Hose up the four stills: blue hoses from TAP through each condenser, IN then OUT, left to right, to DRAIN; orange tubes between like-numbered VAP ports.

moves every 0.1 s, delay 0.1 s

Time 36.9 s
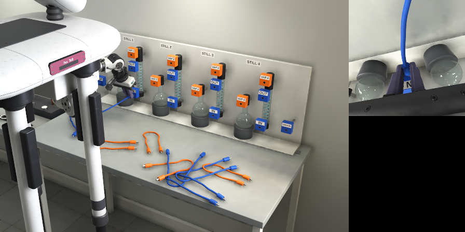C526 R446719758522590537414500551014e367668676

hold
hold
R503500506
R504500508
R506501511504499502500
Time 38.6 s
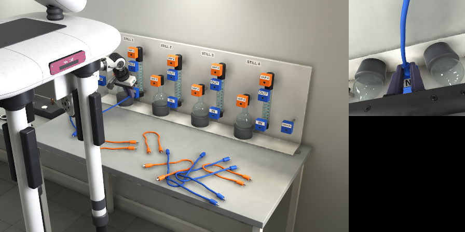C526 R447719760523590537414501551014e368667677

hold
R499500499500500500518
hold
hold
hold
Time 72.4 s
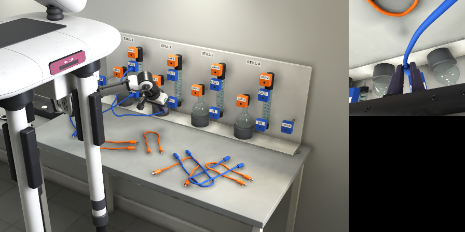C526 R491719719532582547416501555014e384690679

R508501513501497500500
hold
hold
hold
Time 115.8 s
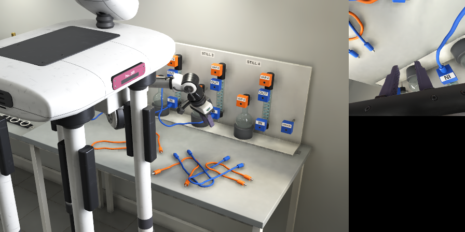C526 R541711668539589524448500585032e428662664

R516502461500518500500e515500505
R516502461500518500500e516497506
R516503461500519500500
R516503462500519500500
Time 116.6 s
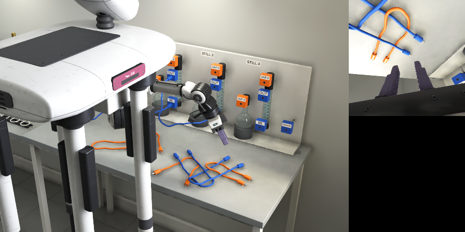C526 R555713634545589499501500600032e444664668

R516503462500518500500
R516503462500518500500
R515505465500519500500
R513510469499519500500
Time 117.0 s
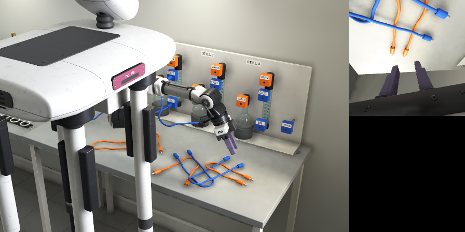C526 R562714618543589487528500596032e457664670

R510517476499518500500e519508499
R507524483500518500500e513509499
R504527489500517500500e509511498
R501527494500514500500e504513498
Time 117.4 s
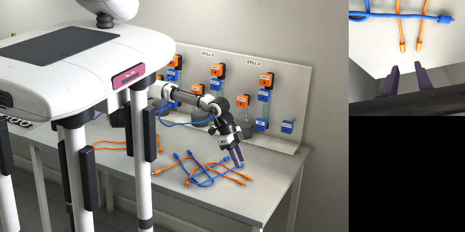C526 R566723608538589476554500584032e467668669

R500520499500509500500e501510498
R500510501500504500500e500504499
R500502500
hold
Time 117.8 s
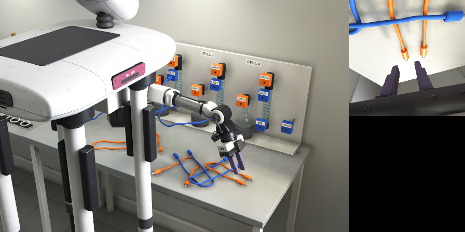C526 R567730608535589471563500578032e468671669

hold
hold
hold
R501499501
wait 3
R501509498500502500500
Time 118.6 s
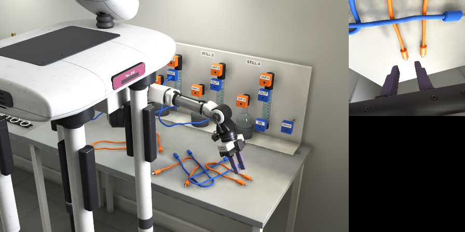C526 R567729608535589472563500578032e468671669

R502519496500503500500
R502524496
R501524497500502500500
R501519499
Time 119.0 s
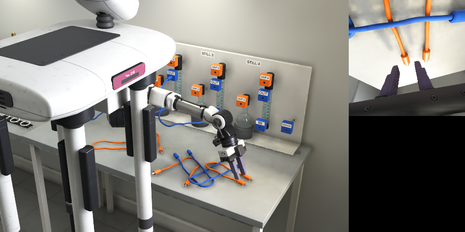C526 R568736607534589471565500576032e469675668

R500513500
R499507500
R500503500
R500502500
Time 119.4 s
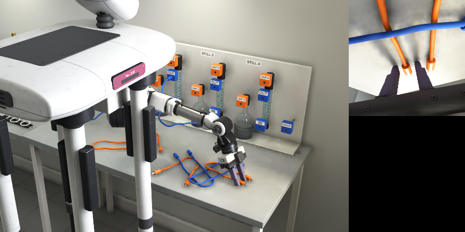C526 R568742606534589470566500575032e469678667

R500502500500500500468
hold
hold
hold
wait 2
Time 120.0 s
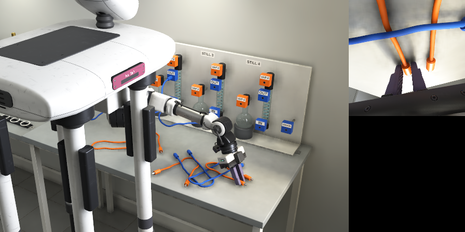C526 R568742607534589470566500575015e469679667

hold
hold
R500489500e502492502
R501475500e503484504
R501463500e502479505
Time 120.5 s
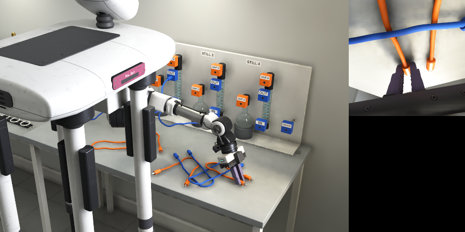C526 R568740607534589470566500575014e469677667

R500456500e501476505
R500453500
R500453500
R500454500499499500500
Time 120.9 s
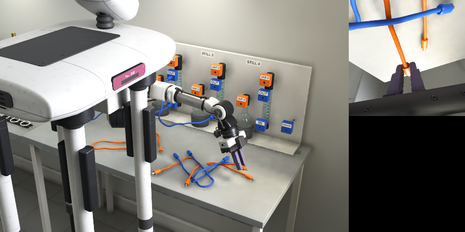C526 R568722607534589470566500575014e470668669

R499454500500498500500e501476502
R499454501500496500500e502472501
R498454501500494500500e500473501
R497454501500492500500e498474500
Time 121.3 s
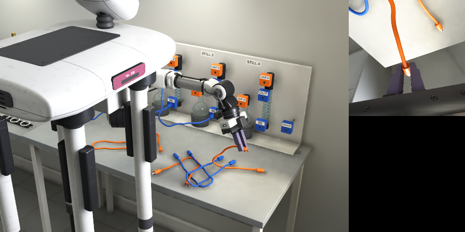C526 R567702607535589471563500577014e470657670

R497454502500491500500e498471499
R497454502500489501500e498472499
R497454503500488500500e497470497
R496455503500486500500e496469496
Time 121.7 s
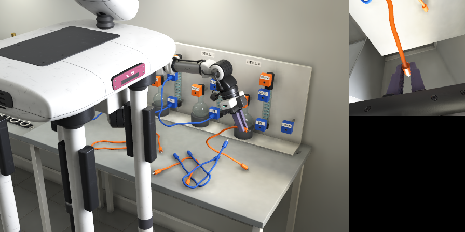C526 R566681607539589476552500585014e469645670

R495456503500484500500e495466494
R496461502500486500500e495470494
R496470502500489500500e496477494
R498483502500493500500
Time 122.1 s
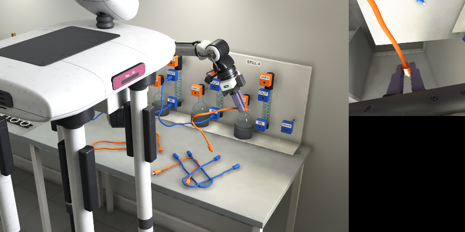C526 R564663608543589485533500594014e467631668

hold
hold
hold
R500500500
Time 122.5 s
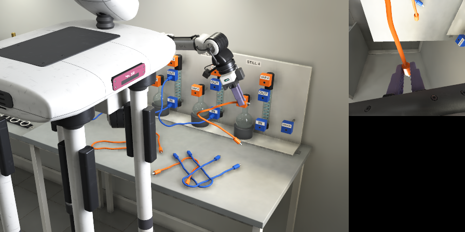C526 R563658609544589488527500596014e466628667

hold
hold
hold
hold
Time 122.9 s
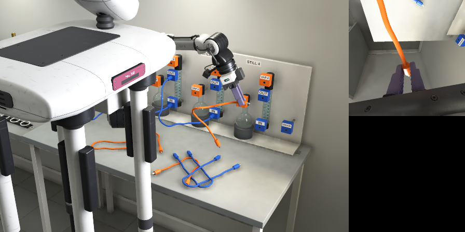C526 R563658609544589488527500596014e467628667

hold
hold
hold
hold
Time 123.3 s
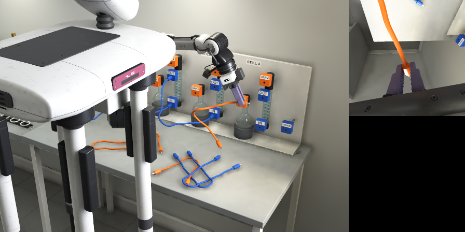C526 R563658609544589488527500596014e467628667

hold
hold
hold
hold
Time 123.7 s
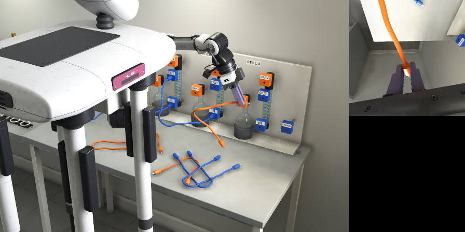C526 R563658609544589488527500596014e467628667

hold
hold
hold
hold
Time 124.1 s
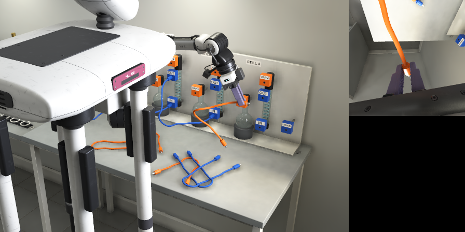C526 R563658609544589488527500596014e467628667

hold
hold
hold
hold
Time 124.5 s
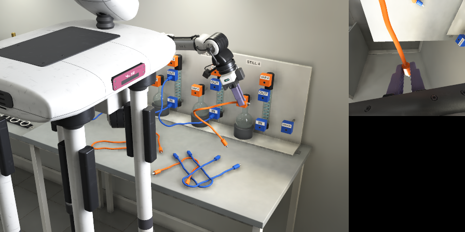C526 R563658609544589488527500596014e467628667

hold
hold
hold
hold
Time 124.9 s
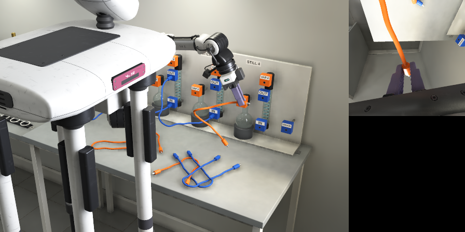C526 R563658609544589488527500596014e467628667

hold
R500500500501500505500
R502502499502500510500
R513510491503497512500
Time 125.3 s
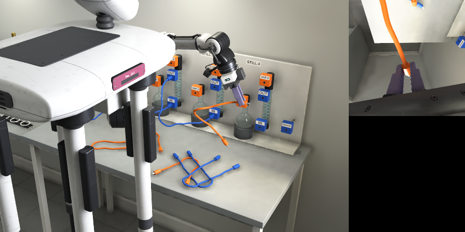C526 R563658609539591488527501596014e468627666

R526519482503495511500e551491488
R534524476502494508500e558504487
R537525474501493504500
R538523474500492499500
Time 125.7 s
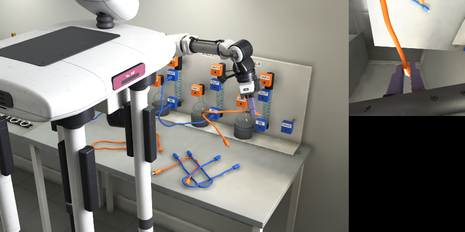C526 R575667601526596493520502598014e488624662

R538519473500492495500
R538516473499493490500e529501485
R537515474499493487500
R526523480499494488500
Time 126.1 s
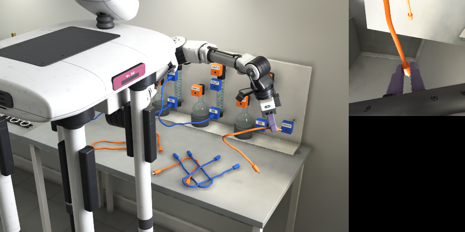C526 R592675589535594496508501600014e505625654

R513533487499496491500
R500540494e503516504
R492543499e499516506
R489544501e497519508
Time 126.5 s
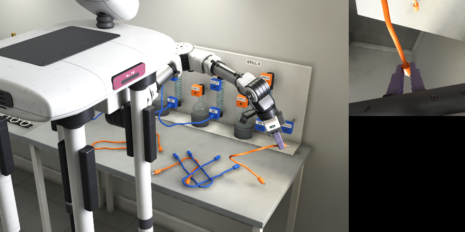C526 R596690584545589498503501600014e510631653

R488544501e498522507
R489544501e499519505
R489543501
R488543501
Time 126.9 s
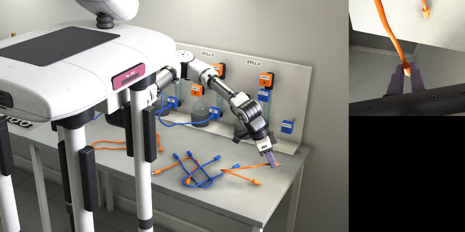C526 R591710585545590498503501600014e510639655

R488544501e499525504
R489544501e500524502
R490542501e499525502
R492536501
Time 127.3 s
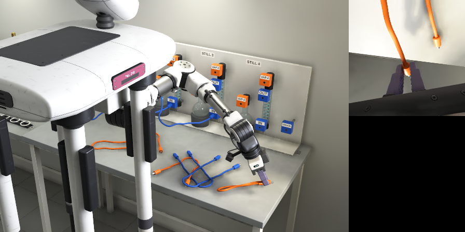C526 R587729585544590498503501600014e510650657

R495529501
R498521500e501512499
R499515499e502508498
R500507500e501504499
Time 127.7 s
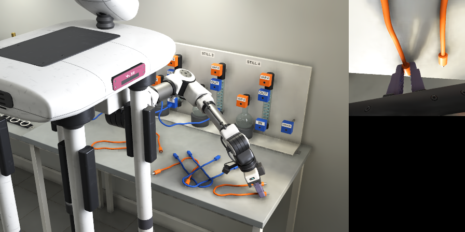C526 R585741586544590498503501600014e510659657

Re500501500
hold
hold
R500500500500500499518
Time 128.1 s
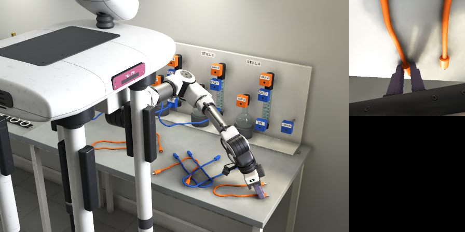C526 R585742586544590498503501600014e510660656

hold
hold
hold
hold
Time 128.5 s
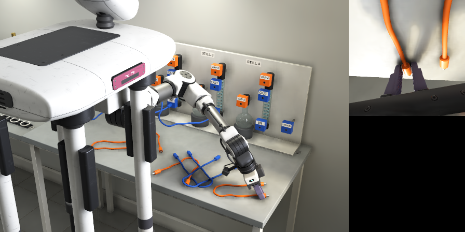C526 R585742586545589498503501600027e510660657

hold
R499498500
R494489501
R488480505500498500500
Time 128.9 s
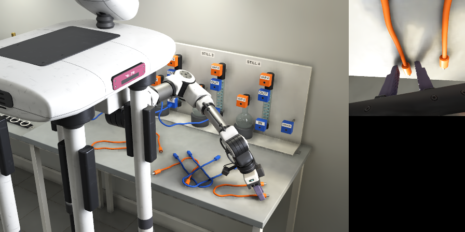C526 R584741586545589498503501600032e509660657

R482477518500492500500e481482512
R478480530500487500500e472484516
R477486539500483501500
R479492542500481500500e467494514
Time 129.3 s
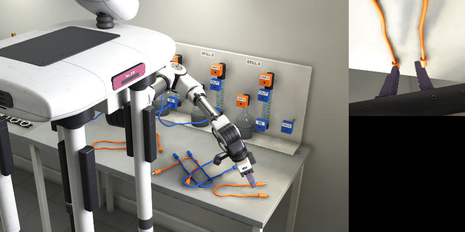C526 R576732595545589504489501599032e501654661

R479495543500481500500e466493513
R479495543500481500500e466493511
R480495543500481500500
R480495543500481500500
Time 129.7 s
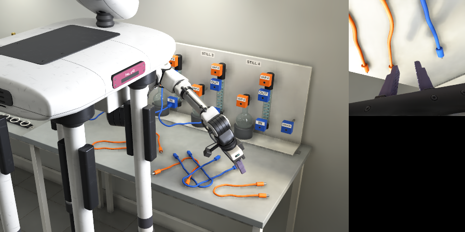C526 R566730614542589517461501592032e486651667

R480494544500481500500
R479495543500481500500e468492504
R479495543501481501500
R480495543501481501500
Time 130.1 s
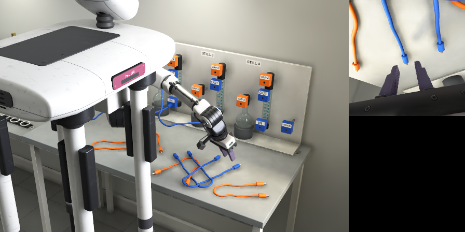C526 R557727633536589527437501577032e471649670

R480496542500481500500
R481499540500481500500e476499500
R487507528500484500500e489502500
R493514515501487500500e500508501
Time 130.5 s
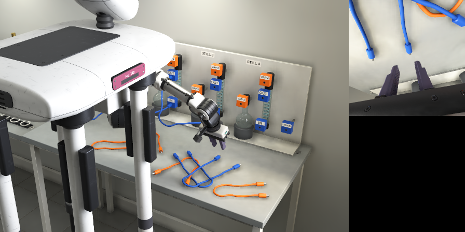C526 R549726650526589536418501557032e459648670

R497511505501493500500
hold
R500500500500499500500
hold
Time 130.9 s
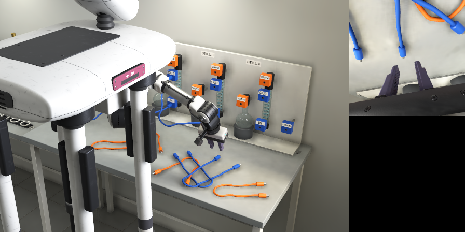C526 R548730652523589539413501549032e459650671

hold
R501508498499505501500
R501516496497510502500
R501522496497510502500
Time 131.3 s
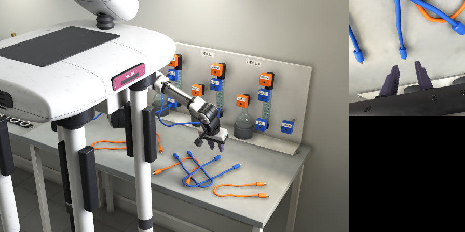C526 R548732652524590537415501553032e459651671

R501524497498508501500e500508501
R500520498499505501500e501508500
R500514499e502508500
R500508499500501500500e500506500
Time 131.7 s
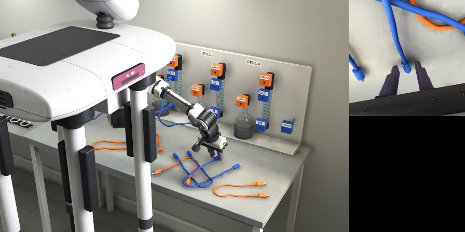C526 R548741651525591532421500561032e458655671

Re500501500
hold
R500501500499500500468
hold
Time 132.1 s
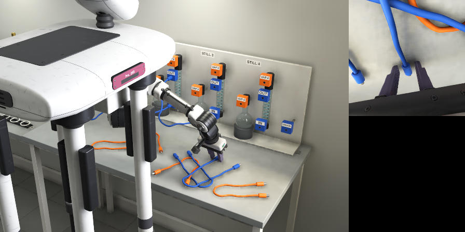C526 R548742651526591532421501562032e459656671

hold
hold
hold
hold
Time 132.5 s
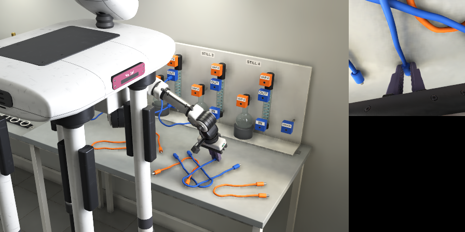C526 R548742651526591532421501562014e458656671

hold
hold
R499488498500499500500
R498473496499499501500
R496459495499498501500e496472499
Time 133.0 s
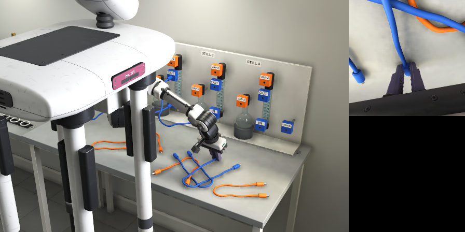C526 R548740650525591532421501561014e458655671

R495452494498498501500e495468497
R496450494498498501500e494469496
R496450494498498501500e493470495
R496450494499498501500
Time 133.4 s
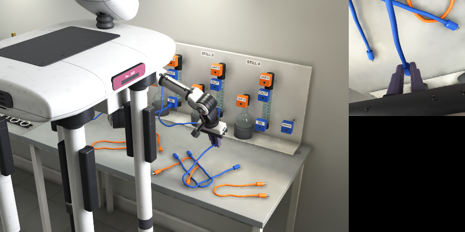C526 R546721648523592530419501559014e455643670

R495451494499498502500
R495451493498498502500e494474493
R495451492498498501500e493474492
R495451492498498501500e493476492
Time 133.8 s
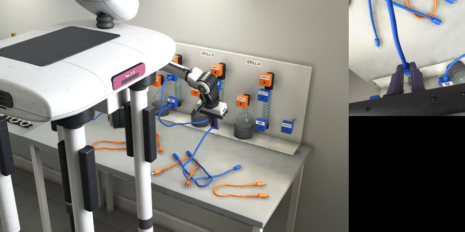C526 R544699645521594529418501557014e452631667

R494451492498498501500e495482493
R494451491498498501500e499496498
R494451491498498502500e502497499
R494452491e502487495
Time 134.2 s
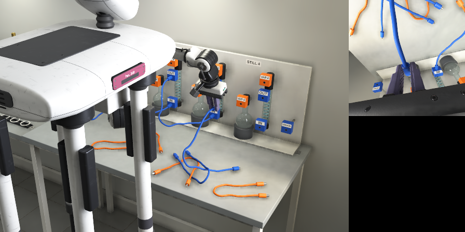C526 R542677641519594527416502554014e450624665

R494451491498499501500e501480492
R494451490498498501500
R494451490498498502500
R494452490498498502500
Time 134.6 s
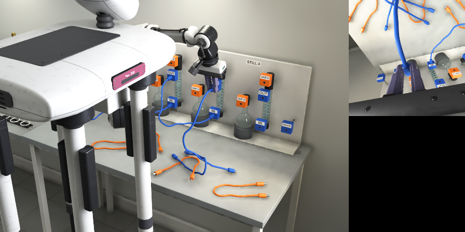C526 R539655636517595524415502552014e450617662

R494453491498498501500
R494458492e501481489
R495467493499499501500e501483490
R498482496
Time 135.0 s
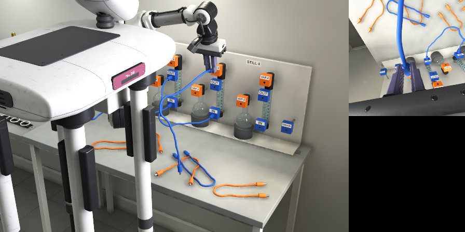C526 R536635632515596522414502551014e451608658

R500495499
hold
hold
hold
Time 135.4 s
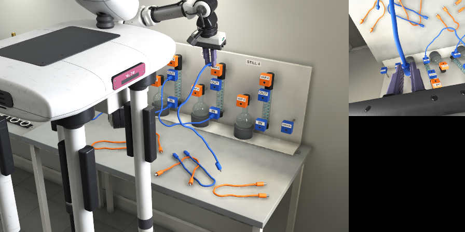C526 R536631631514597522413501550014e452606656

hold
hold
hold
hold
